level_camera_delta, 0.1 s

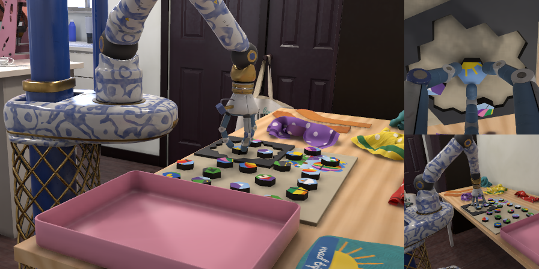R 121 349 1282, 1 100 0, -27 1 96, 34, tips 0 -25 146, 23 13 146, -21 12 146. Base. Camera 382, 1 24 97, 100 -3 0

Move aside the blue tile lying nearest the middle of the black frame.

R500501500500500500478t500505499i494496498m504497498 B500500500
